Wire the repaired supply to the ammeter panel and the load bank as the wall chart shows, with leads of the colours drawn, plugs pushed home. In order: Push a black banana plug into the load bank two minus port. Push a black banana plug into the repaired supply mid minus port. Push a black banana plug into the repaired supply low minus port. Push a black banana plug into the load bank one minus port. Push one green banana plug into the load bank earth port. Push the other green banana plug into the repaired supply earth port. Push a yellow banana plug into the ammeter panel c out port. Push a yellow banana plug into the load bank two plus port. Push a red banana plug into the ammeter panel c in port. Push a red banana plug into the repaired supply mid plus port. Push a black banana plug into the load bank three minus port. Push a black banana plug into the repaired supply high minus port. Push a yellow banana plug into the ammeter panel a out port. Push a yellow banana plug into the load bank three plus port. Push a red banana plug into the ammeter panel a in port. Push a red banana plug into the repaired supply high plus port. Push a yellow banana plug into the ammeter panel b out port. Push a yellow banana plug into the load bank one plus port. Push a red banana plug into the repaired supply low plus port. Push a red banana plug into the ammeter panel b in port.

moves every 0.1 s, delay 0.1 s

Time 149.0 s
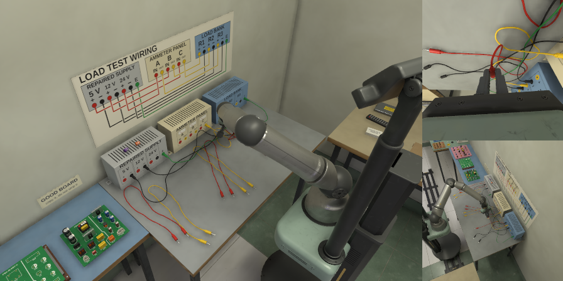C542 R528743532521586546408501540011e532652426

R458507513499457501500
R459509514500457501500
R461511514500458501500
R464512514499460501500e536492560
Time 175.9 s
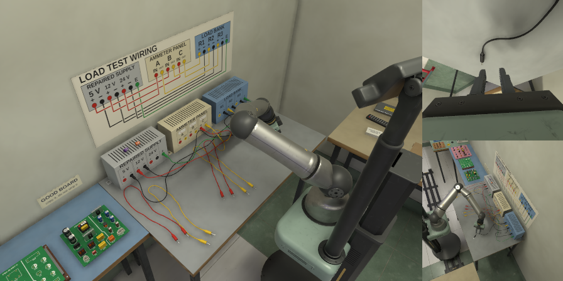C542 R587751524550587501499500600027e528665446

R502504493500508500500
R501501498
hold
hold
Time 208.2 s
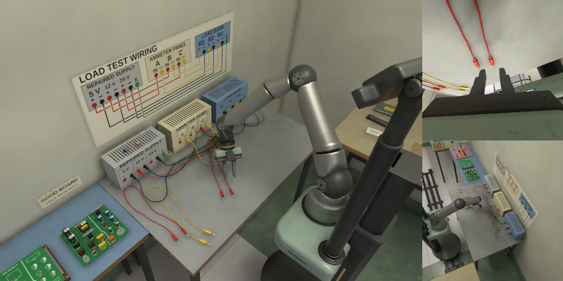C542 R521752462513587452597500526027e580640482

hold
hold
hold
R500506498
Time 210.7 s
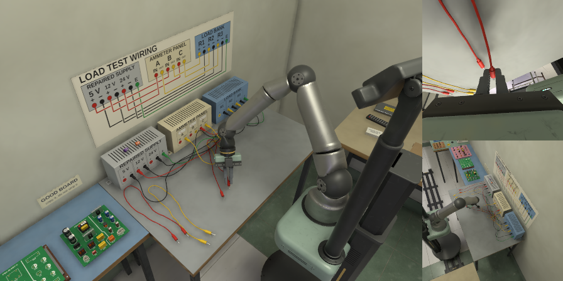C542 R518753459501587450600500501011e582639481

R468481536500543500500
R466487539500544501500
R465493540500544501500
R466497541501544500500
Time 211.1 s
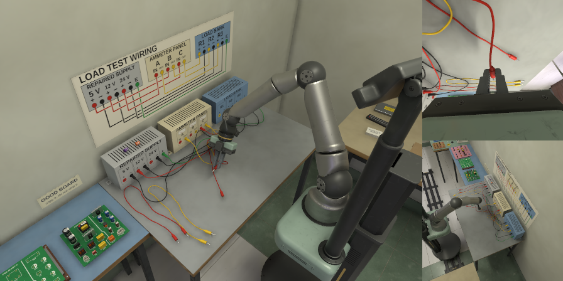C542 R502743476466586463573499432011e586633476

R466500542501544500500
R467504542501544500500
R468508541501544500500
R470510539501543500500
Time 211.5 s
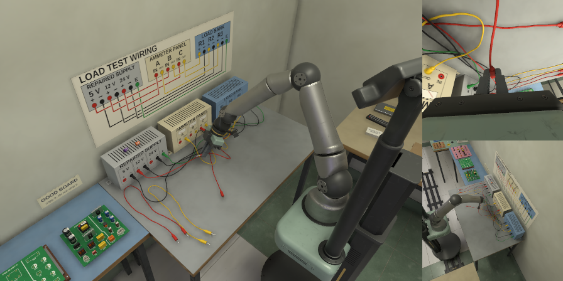C542 R487744495451587492515499401011e575633470

R471512537501541500500
R472514535501540499500e444516467
R475516532501536499500e445522467
R480515526501529500500
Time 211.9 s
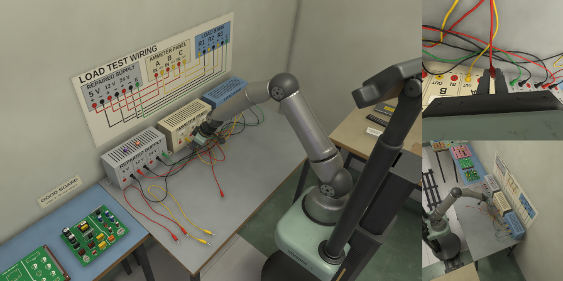C542 R474749511456587522454499411011e553640457

R484513518501520500500
R489510511501511500500
R494507506501504499500
hold
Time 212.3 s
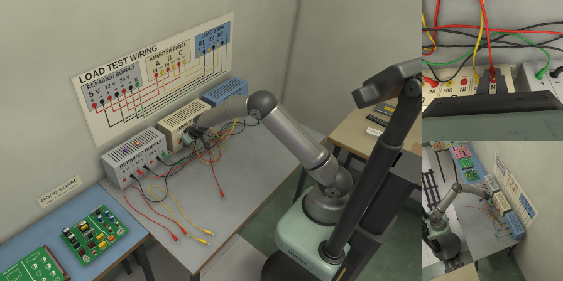C542 R468754518463587533432499427011e542648450

hold
hold
hold
R499501501
R497501503
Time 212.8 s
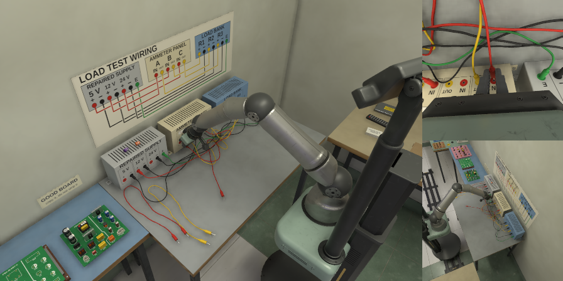C542 R468755518463587534432500426011e541648450

R496501504
R496500505
R496499504
hold
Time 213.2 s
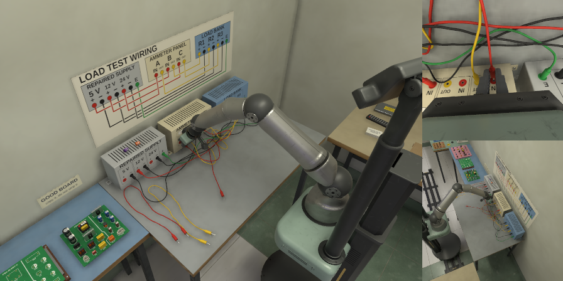C542 R467755519464587533432500426011e540649451

hold
R500499501
R503499498
R504499497501500501500
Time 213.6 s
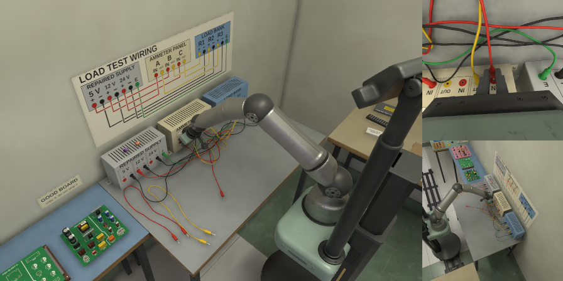C542 R467755519464587534432500426011e541648451

hold
hold
hold
R499500501
R497500502
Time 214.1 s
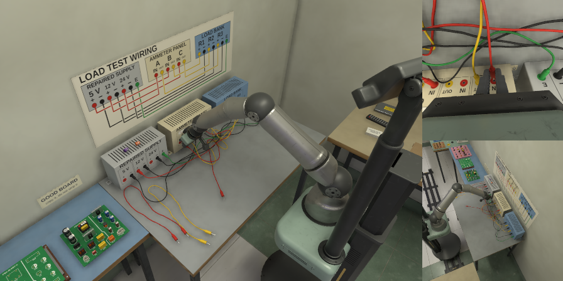C542 R468755518463587534432500426011e541648450

R496500503
R496500504
R497500503
hold
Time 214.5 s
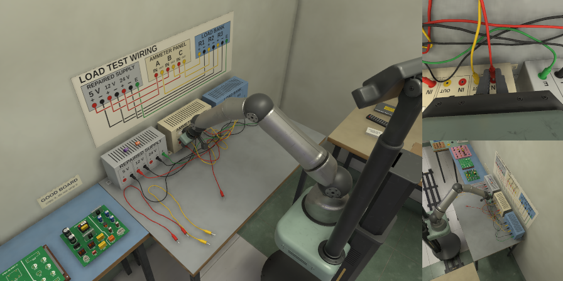C542 R466755520463587534432500426011e540649451

hold
R497500503
R494500506
R492500508
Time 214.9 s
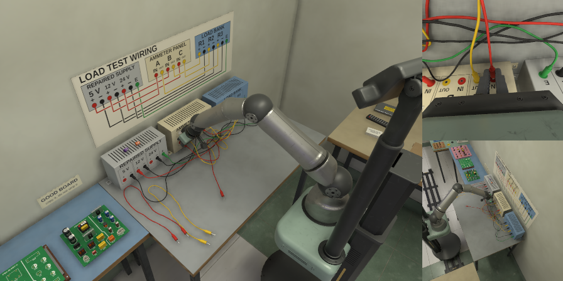C542 R465755521464587534432500426011e540650452

R492500508
R493500507
R493500508
R496500504
